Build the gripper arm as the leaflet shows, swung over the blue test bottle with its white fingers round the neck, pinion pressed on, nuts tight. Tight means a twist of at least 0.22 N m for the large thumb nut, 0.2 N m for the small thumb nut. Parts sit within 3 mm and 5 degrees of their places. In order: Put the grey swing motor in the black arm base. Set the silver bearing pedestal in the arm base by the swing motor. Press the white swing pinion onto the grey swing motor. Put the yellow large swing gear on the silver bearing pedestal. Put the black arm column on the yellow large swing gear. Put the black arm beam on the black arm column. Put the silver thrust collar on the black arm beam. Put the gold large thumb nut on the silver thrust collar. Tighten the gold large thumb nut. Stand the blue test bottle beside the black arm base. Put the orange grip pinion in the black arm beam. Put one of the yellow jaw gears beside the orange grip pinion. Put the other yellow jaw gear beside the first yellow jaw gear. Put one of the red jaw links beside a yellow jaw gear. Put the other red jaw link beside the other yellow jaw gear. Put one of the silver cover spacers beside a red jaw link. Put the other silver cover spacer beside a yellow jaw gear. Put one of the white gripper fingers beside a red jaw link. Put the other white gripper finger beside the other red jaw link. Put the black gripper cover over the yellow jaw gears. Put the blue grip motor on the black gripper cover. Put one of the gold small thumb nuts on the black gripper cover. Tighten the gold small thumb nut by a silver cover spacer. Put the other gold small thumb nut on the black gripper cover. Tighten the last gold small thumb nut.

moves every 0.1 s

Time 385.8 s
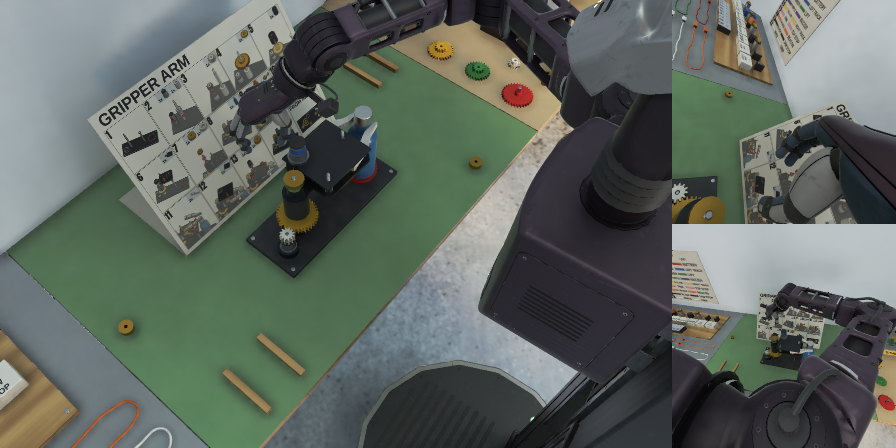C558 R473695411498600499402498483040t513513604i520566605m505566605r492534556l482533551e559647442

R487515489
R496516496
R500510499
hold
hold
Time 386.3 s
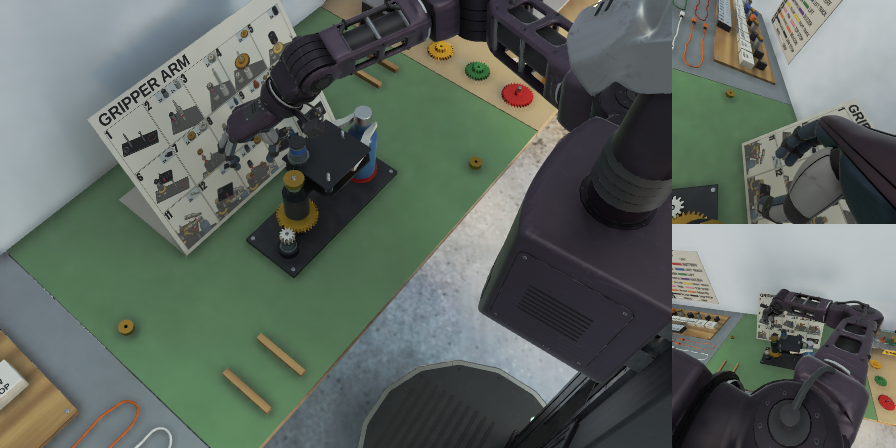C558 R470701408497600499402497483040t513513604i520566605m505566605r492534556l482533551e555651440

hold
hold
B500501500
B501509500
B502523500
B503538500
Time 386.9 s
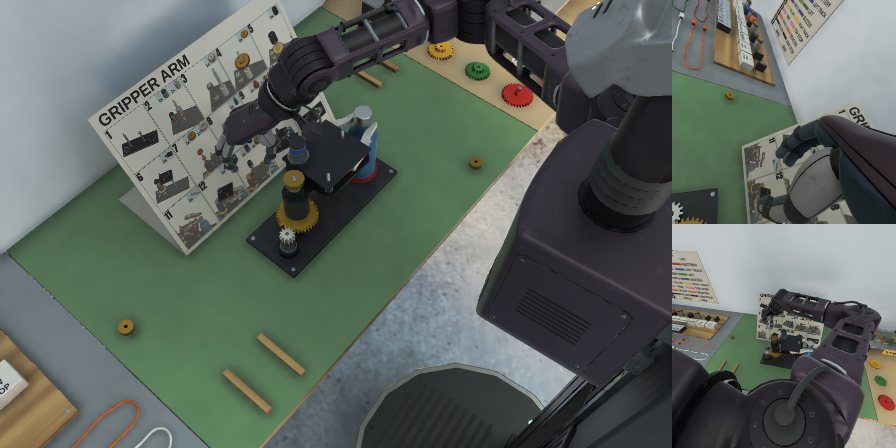C558 R468700406497600498402497483040t513513604i520566605m505566605r492534556l482533551e552651436

B504549500
B505554500
B505553499
B504547499
B503536500
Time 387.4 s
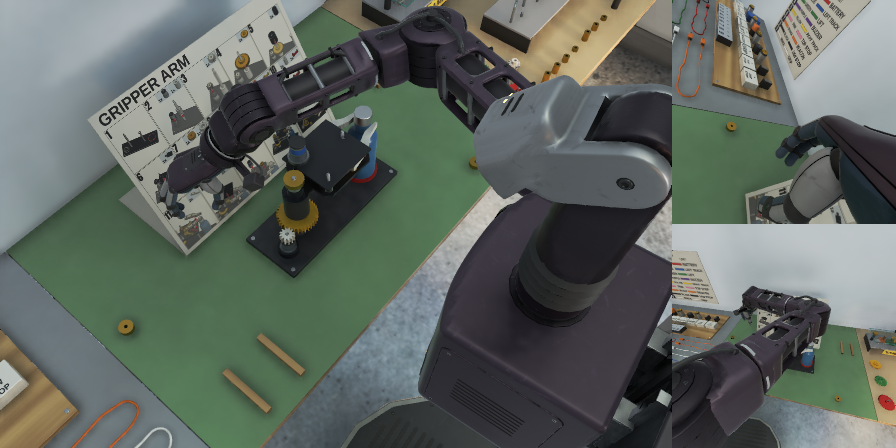C558 R449700384498600499401497483040t513513604i520566605m505566605r492534556l482533551e535651416

B502521500
hold
hold
hold
hold
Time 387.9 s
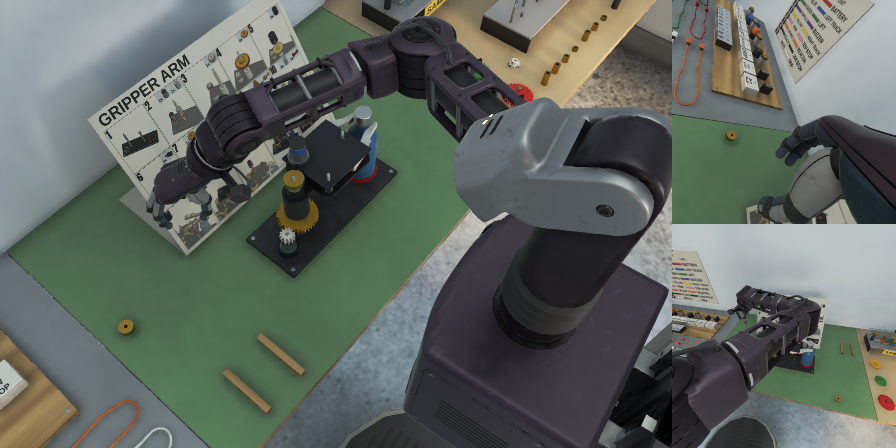C558 R447700381497600499401497483040t513513604i520566605m505566605r492534556l482533551e532651412

hold
hold
hold
hold
R500501499
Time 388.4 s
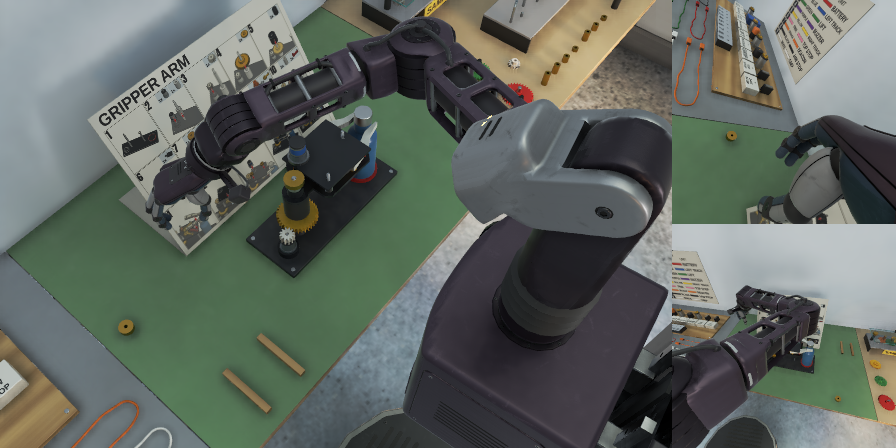C558 R446700381497600499401497483040t513513604i520566605m505566605r492534556l482533551e532651412

R500506498e500507500
R500513498e500514500
R500520498e500520500
R500525499e500524500
R500527499e500526500
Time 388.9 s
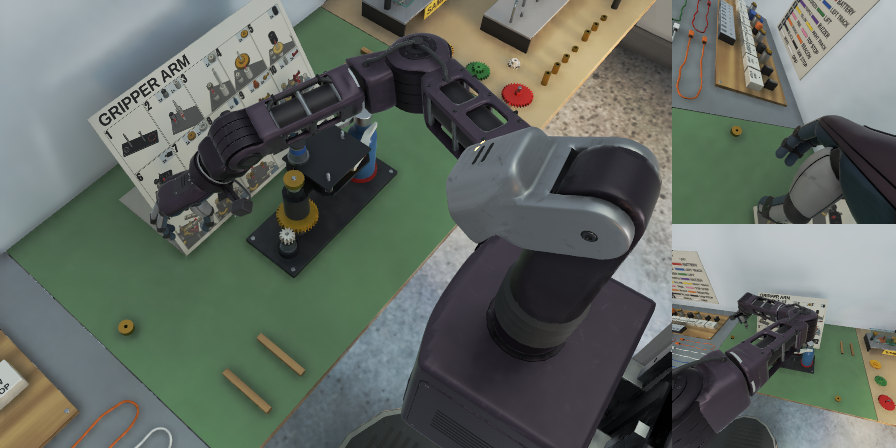C558 R446709381497600499401497483040t513513604i520566605m505566605r492534556l482533551e532659412

R500524499e501524500
R501521498e501521500
R501517498e500518500
R500517499e500518500
R500518499e500518500
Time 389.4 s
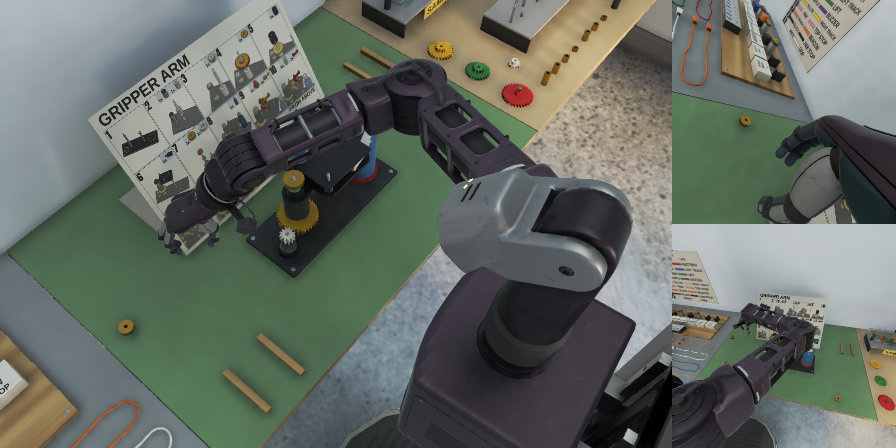C558 R446720381497600499401497483040t513513604i520566605m505566605r492534556l482533551e532670411

R500518499e500518500
R500516499e500517501
R500511499e500515501
hold
hold
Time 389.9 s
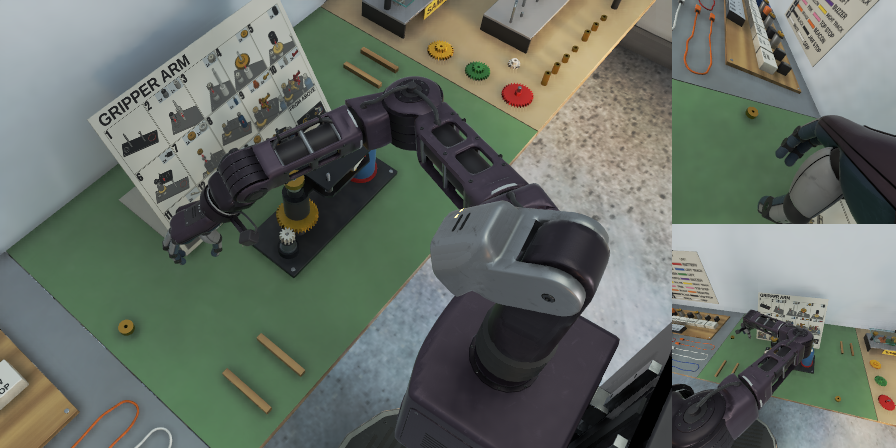C558 R446728381497600499401497483040t513513604i520566605m505566605r492534556l482533551e532678412

R501499498
hold
R500500499
R497501497t500502500i500499500m500499500
R488504490t500507500i500497500m500496499r500500499l500500499
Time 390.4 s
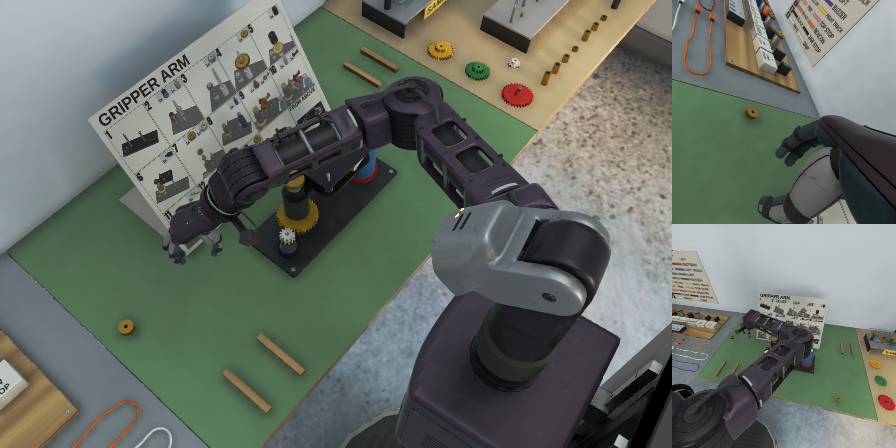C558 R446727380497600499401497483040t513513604i520565605m505566605r492534556l482533551e531678411

R478509483t500502500i500499500m500499500r500499500
R469513478501500499500r500499500
R464515474t500498500m500501500r500500501
R460516471501500499500r500501500
R460515471
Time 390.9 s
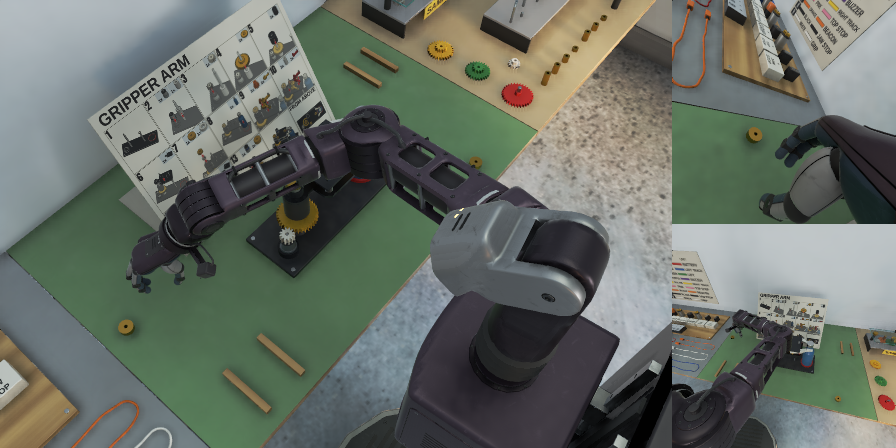C558 R429734369499600499402499483036t512515604i520564605m505564605r492534556l482533550e514683399

R464514474
R470512478501501500500e472504466
R477509483e478501471
R483506488
R492504493
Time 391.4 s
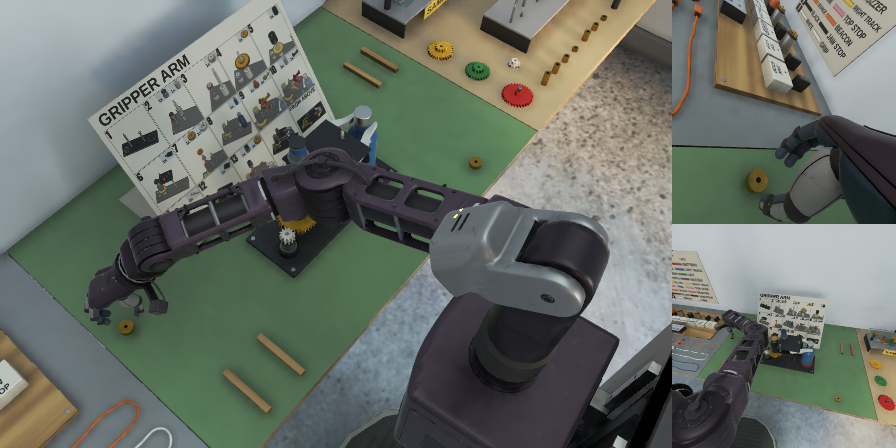C558 R414740359500600500401500484036t512515604i520564605m505564605r492534555l482533550e500685383

hold
hold
hold
hold
R500508499
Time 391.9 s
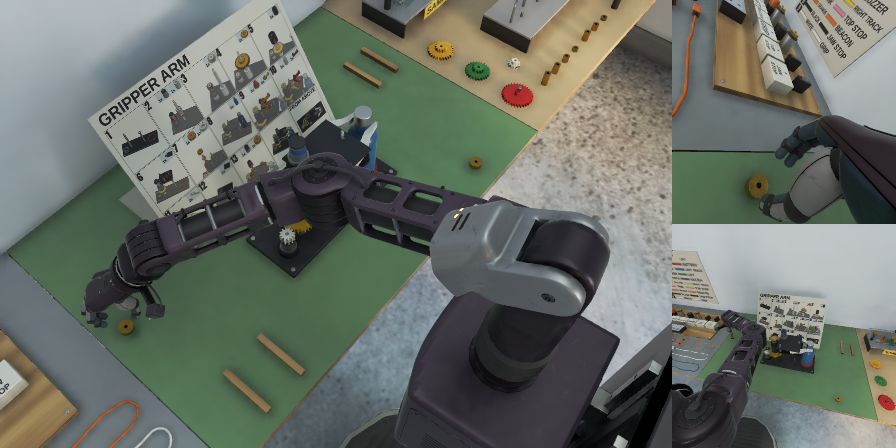C558 R414741359500600500401500484036t512515604i520564605m505564605r492534555l482533550e500685382

R501516499
R501519499
R501516499
R501514499
R500510499
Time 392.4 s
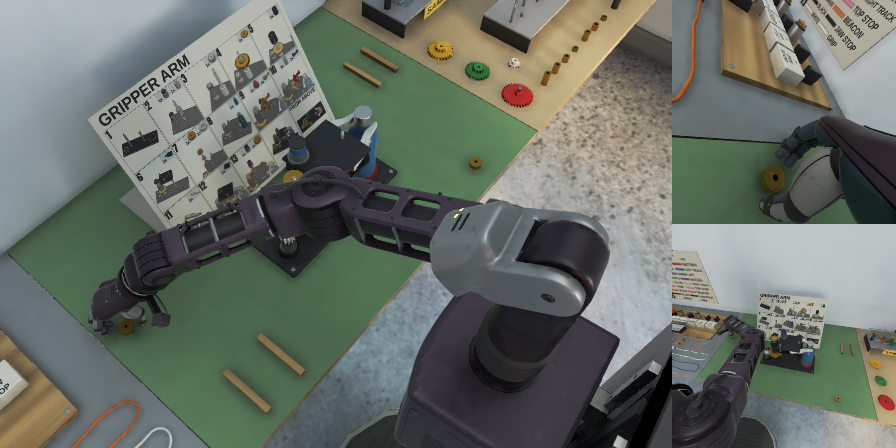C558 R414749358500600500401500483036t512515604i520564605m505564605r492534555l482533550e500690379

R500505499500500500500
hold
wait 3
Rt500505500i500495500m500495500
hold
Ri500495500
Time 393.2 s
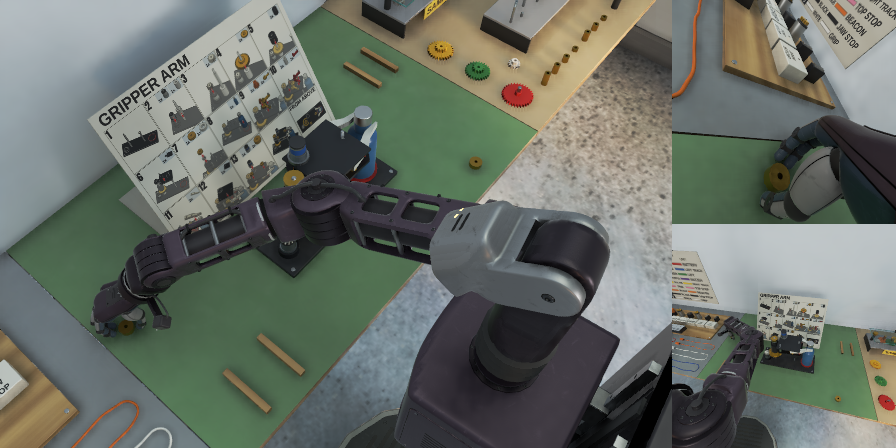C558 R414751358500600500401500483030t513518604i520561605m505561605r492534555l482533550e500691378

Rt500504500i500495500m500495500
Ri500495500
Rt500503500i500495500m500495500
Rt500504500i500495500m500495500
Rt500499500i499500500m500495500
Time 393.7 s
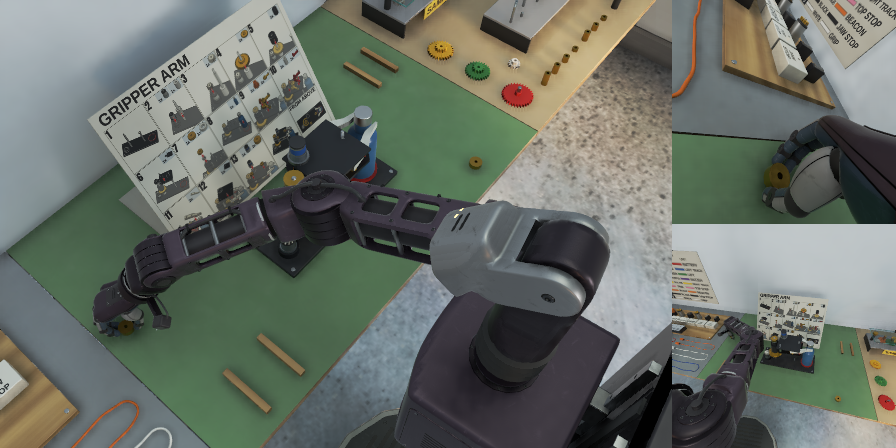C558 R414751358500600500401500483021t513521605i520555606m505555605r492534555l482533550e500691378

Rt500505499i499498499m500499499
Rt501515496i499494498m500495497r500500498l501501499
Rt502522493i499490497m500493496l501500498
Rm500492496r500500497l501500498
Ri499489497m500490497l500500498
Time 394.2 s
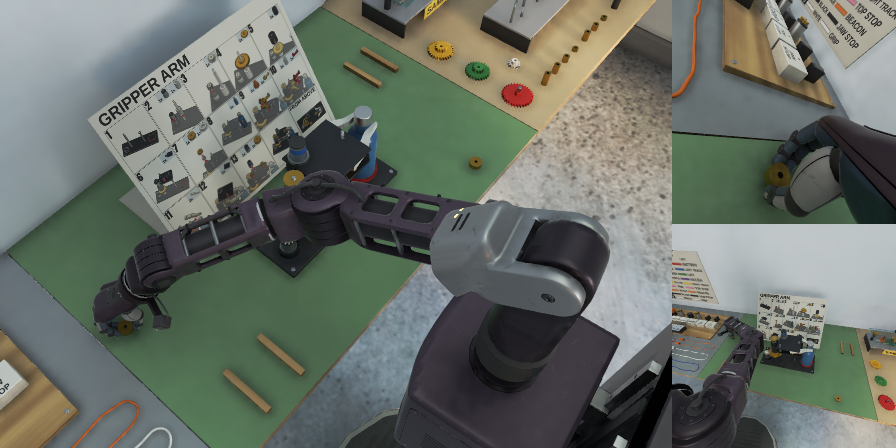C558 R414751358500600500401500483018t513524604i520554605m505554605r492534553l482533548e500691378

Rt502520493m500490496r500500498l500500498
Ri498488496r500500498
Rt502521493r500500498l501501498
Rm499489496r500500498
R500497500t503522492r500500498l500500498
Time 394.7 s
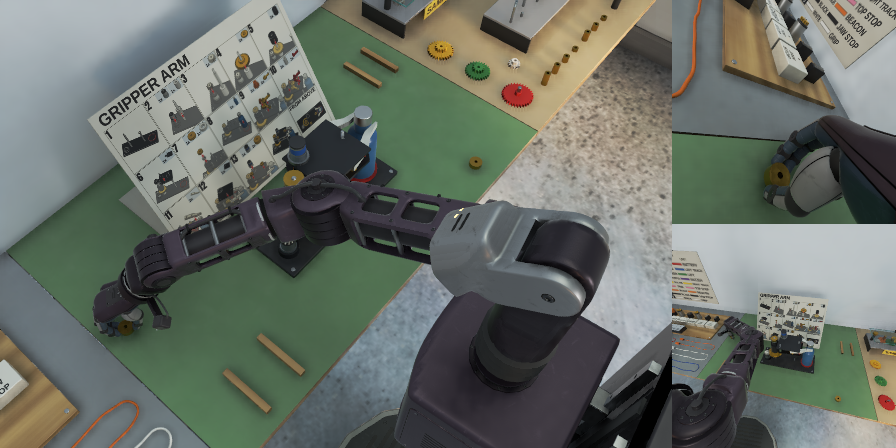C558 R414751358500600500401500483017t512523604i520554605m506554605r492534550l483534545e500691378

R500486500i498488496r500500498l500500498
R501473499
R501462499
R500456499r500501499l500501499e499475512
R500455499e498473510
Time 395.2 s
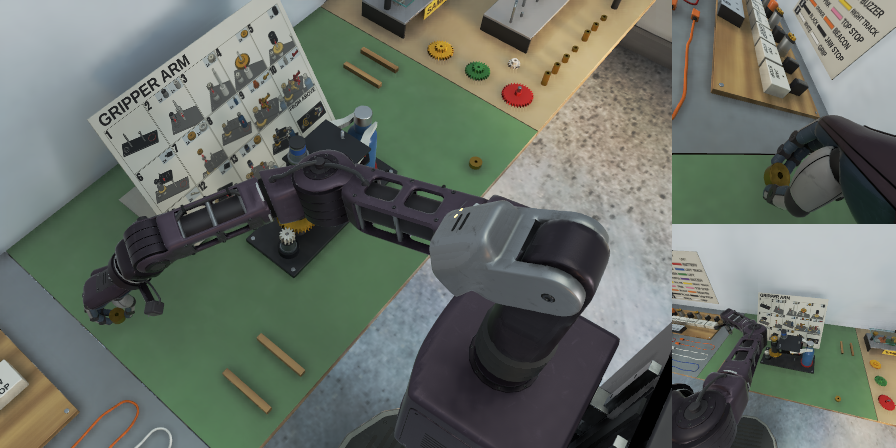C558 R414736359500600500401500484017t513523604i520554605m505554605r492534548l482534543e500683383

R501459499
R501467499
R500475499m500490495r499501499
R500487499
R500495499
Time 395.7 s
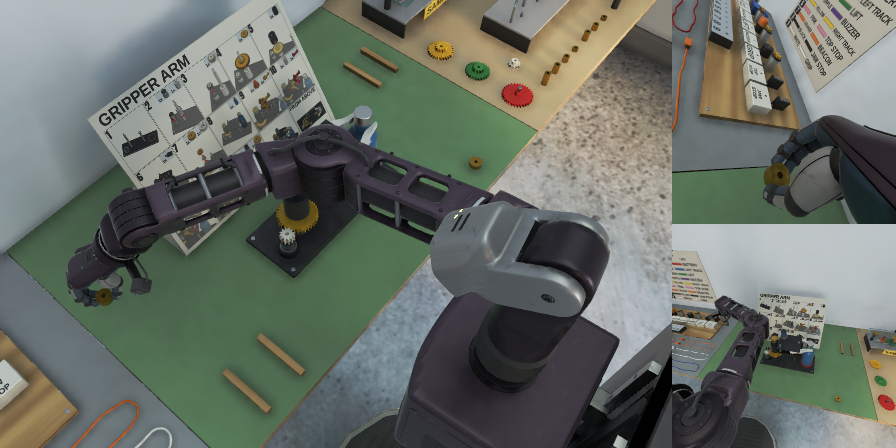C558 R414721359500600500401500484017t513523604i520554605m505554605r491535547l482535543e500675386

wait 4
R501500499
hold
hold
hold
B500499496
B500497485
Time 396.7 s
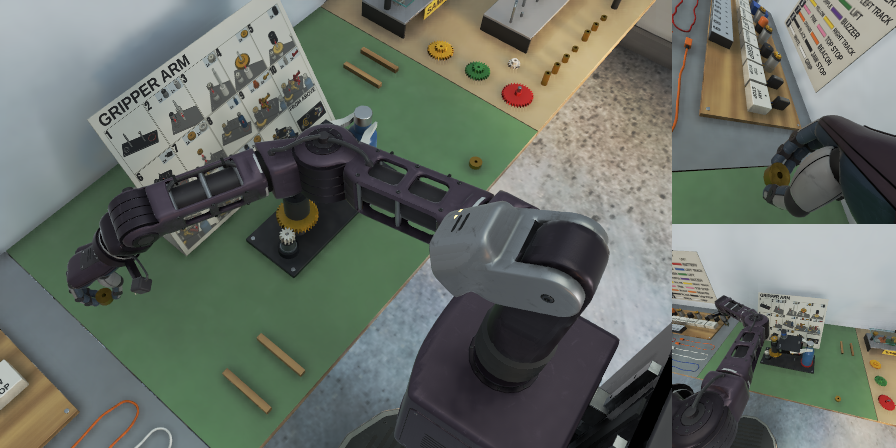C558 R414721359500600500401500484017t513523604i520554605m505554605r491535547l482535543e500675386

B500494470
B500491455
B501489443
B501488434
B500487430
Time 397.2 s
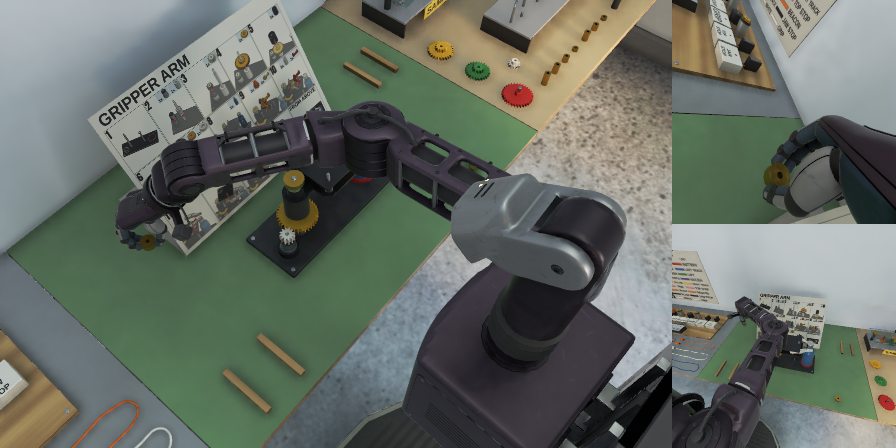C558 R430721387500600500400500501017t513523604i520554605m505554605r491535547l482535543e519675398

B500487430
B500487435
B500489443
B500491454
B501494467
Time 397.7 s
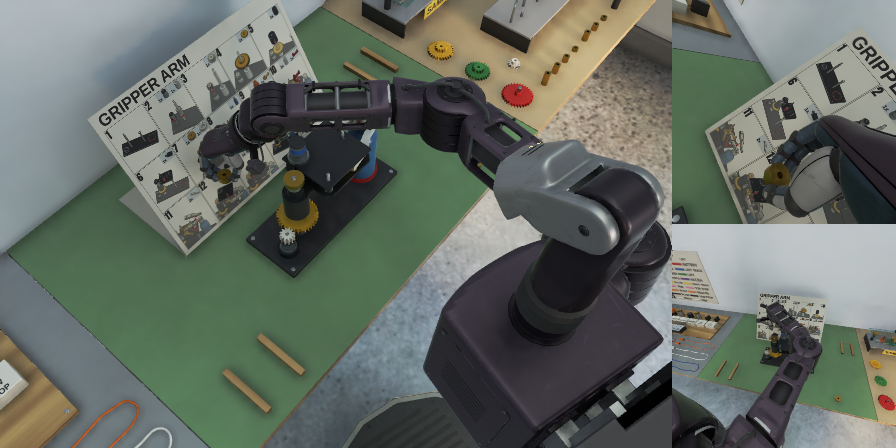C558 R457721417500600500403500524017t513523604i520554605m505554605r491535547l482535543e546675408

B501497483
hold
hold
hold
R501499499
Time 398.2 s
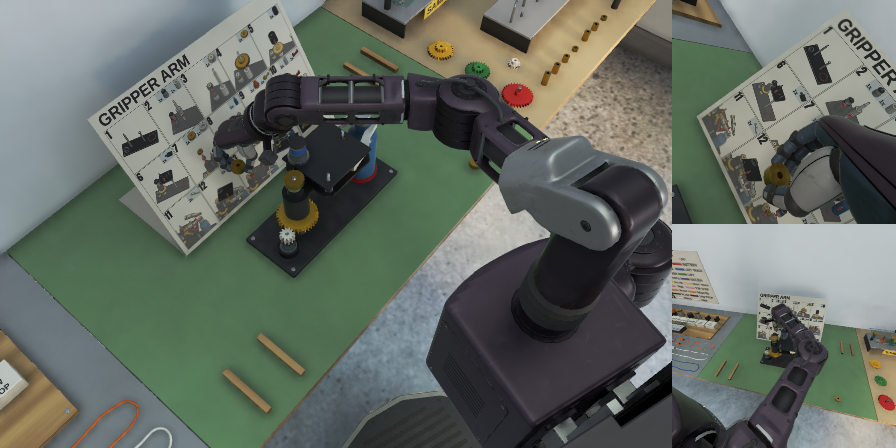C558 R460721421500600500404500527017t513523604i520554605m505554605r491535547l482535543e550675409

hold
hold
hold
R500488499
R500475499
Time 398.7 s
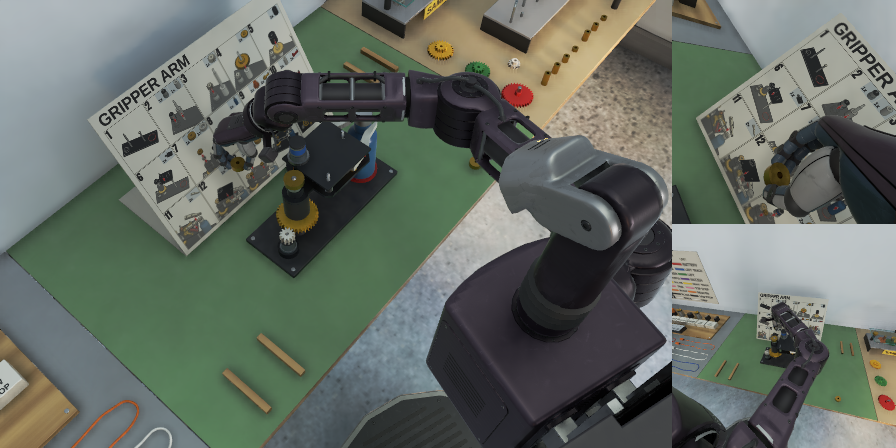C558 R460717421500600500404500527017t513523604i520554605m505554605r491535547l482535543e550674410

R500464499
R502458498500499500500
R510457495500496500500
R521460492500492500500
R534471490500488500500e531487515
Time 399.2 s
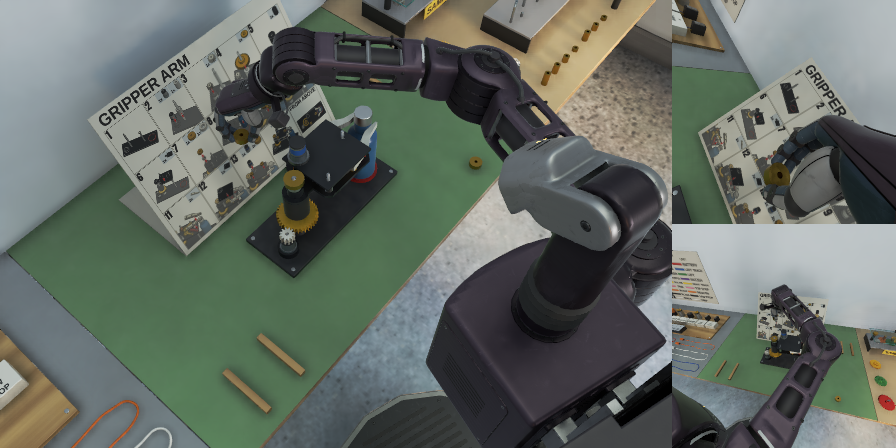C558 R467697419499600501402499519017t513523604i520554605m505554605r491535547l482535543e554664412

R543484487499485499500e540493516
R548494485499484499500
R549498484499484499500
R548502484499485499500
R544507486499487499500
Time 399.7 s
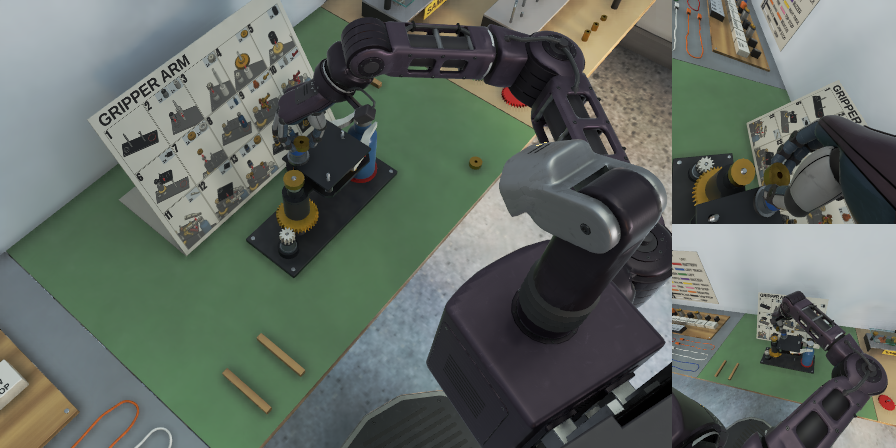C558 R492695412500600500400500492017t513523604i520554605m505554605r491535547l482535543e577664420

R533515489499490499500
R521521492499493499500
R509523495
R503520497
R501512498
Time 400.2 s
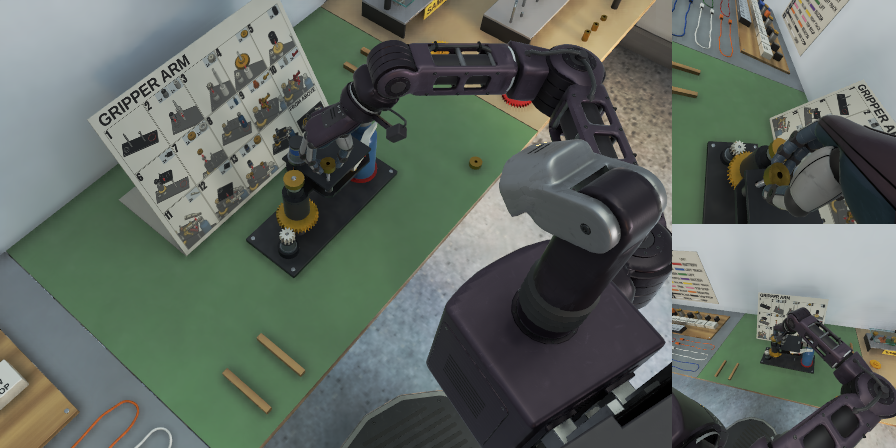C558 R500705409501600499401501483017t513523604i520554605m505554605r491535547l482535543e587671420

hold
hold
R499499499
hold
R499501499501500499500
R499502499
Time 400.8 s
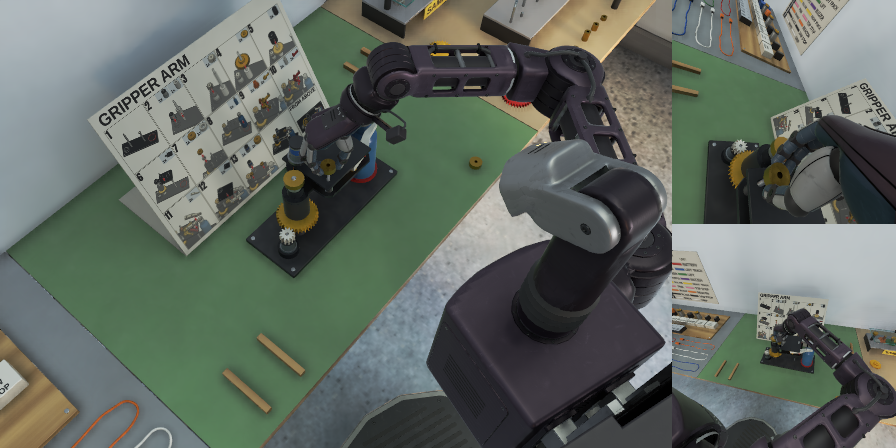C558 R500706409501600500401501483017t513523604i520554605m505554605r491535547l482535543e587671420

R499503498501500498500
R500503498
R500502499
R500502499
R499502499
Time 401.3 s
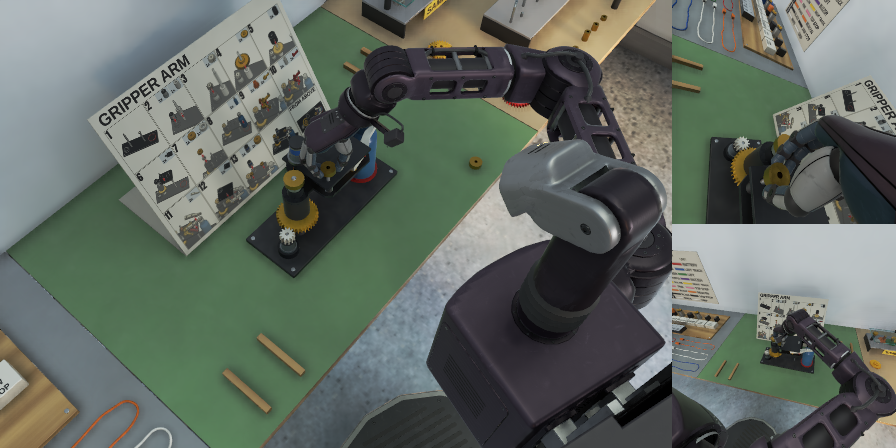C558 R500707409503600500401503483017t513523604i520554605m505554605r491535547l482535543e586672420

R499502498
R500502498
R500502499
hold
hold
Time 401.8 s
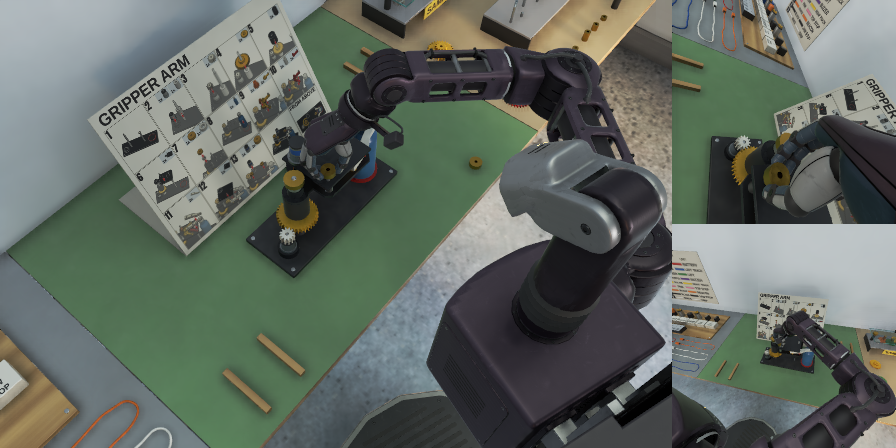C558 R500708409503600500401503483017t513523604i520554605m505554605r491535547l482535543e586672420

hold
R500502498t502523492m500491497r500501500
R500504498501500499500
R500504498
R500502499501500500500
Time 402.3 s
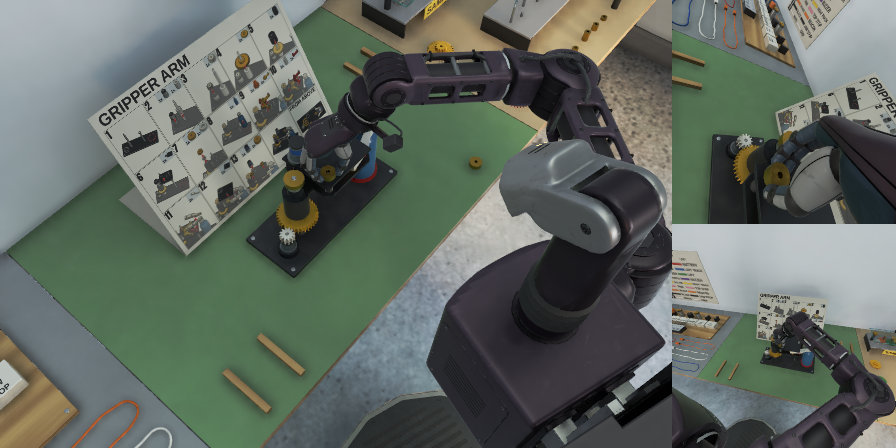C558 R500710409504600501401504483017t513524604i520554605m506554605r491536547l482535543e586673420

R500501499
hold
hold
R500500499500507500500t502520493i498489496m499491496
R500500499500516500500t502518494i498490497m499492497
